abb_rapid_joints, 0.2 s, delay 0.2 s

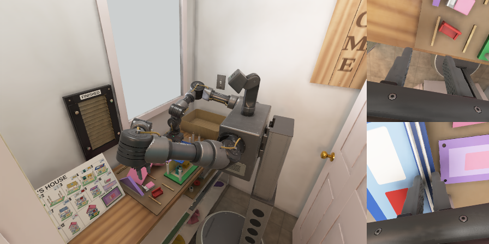R joints 105 -3 -110 92 -69 14 95, 484 15 174, 0 0 -100, 100 1 0, 13. L joints 127 51 -128 120 -72 16 -32, 448 369 242, 0 -1 -100, -11 -99 1, 46. Torso joints 761. Base. Camera -81 851 924, 45 -75 -48, -86 -51 -1
T_ROB_R: MoveAbsJ [104.7,-3.4,-109.8,92.2,-68.5,13.8,95.2], vmax, fine, tool0;
T_ROB_R: g_MoveTo 13.3;
T_ROB_L: MoveAbsJ [126.7,50.8,-127.8,119.8,-71.8,15.6,-32.1], vmax, fine, tool0;
T_ROB_L: g_MoveTo 46.2;
Set_torso [761.0];
Set_base [0.0,0.0,0.0];

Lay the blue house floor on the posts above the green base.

T_ROB_R: MoveAbsJ [102.8,-6.1,-108.7,92.1,-69.1,12.2,104.5], vmax, fine, tool0;
T_ROB_R: g_MoveTo 6.6;
T_ROB_L: MoveAbsJ [126.7,50.7,-127.8,119.9,-71.8,15.6,-32.0], vmax, fine, tool0;
